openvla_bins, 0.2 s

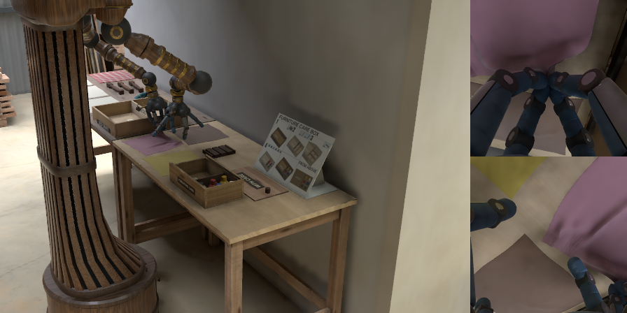R -306 -128 3181, -1 92 38, -54 -33 77, 98, tips 0 -65 179, 146 0 157, 0 52 179, -145 0 158. L -417 -167 3337, 22 93 29, -96 14 26, 1, tips 0 12 179, 13 -1 179, 1 -8 182, -10 1 181. Base. Camera 2045, 1 -92 -39

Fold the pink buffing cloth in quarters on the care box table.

128 129 132 128 128 128 98 128 134 128 128 128 128 128 122 128 128 128 128 128 128 128 128 128 128 0 128 128 128 128 128 128 128 128 128 128 128 128 128 128 128
